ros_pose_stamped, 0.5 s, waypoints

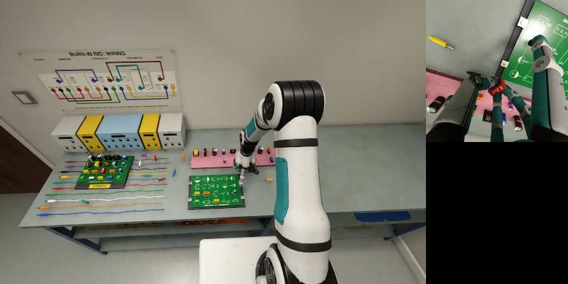R 554 5 86, 0 0 -100, 55 84 0, 12, tips 0 -13 146, 93 -30 144, 8 12 146, -8 12 146, -93 -31 144. Base. Camera 21 184 921, 66 -3 -75, -4 -100 0
pose: {position: {x: 0.5538, y: 0.0045, z: 0.0859}, orientation: {x: 0.286, y: 0.958, z: -0.001, w: 0.003}}
gripper: {position: 0.0117}
thumb: {thumb_x: 0.0000, thumb_y: -0.0133, thumb_z: 0.1461}
index: {index_x: 0.0935, index_y: -0.0303, index_z: 0.1437}
middle: {middle_x: 0.0078, middle_y: 0.0116, middle_z: 0.1461}
ring: {ring_x: -0.0079, ring_y: 0.0118, ring_z: 0.1460}
little: {little_x: -0.0934, little_y: -0.0308, little_z: 0.1436}
base: {forward: 0.0000, left: 0.0000, turn_left: 0.000}

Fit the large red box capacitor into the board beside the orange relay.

pose: {position: {x: 0.4737, y: 0.1260, z: 0.0833}, orientation: {x: 0.051, y: 0.999, z: -0.001, w: 0.000}}
gripper: {position: 0.0000}
thumb: {thumb_x: 0.0000, thumb_y: -0.0020, thumb_z: 0.1396}
index: {index_x: 0.0933, index_y: -0.0302, index_z: 0.1439}
middle: {middle_x: 0.0048, middle_y: 0.0016, middle_z: 0.1411}
ring: {ring_x: -0.0037, ring_y: 0.0030, ring_z: 0.1410}
little: {little_x: -0.0932, little_y: -0.0306, little_z: 0.1438}
base: {forward: 0.0002, left: -0.0005, turn_left: 0.000}
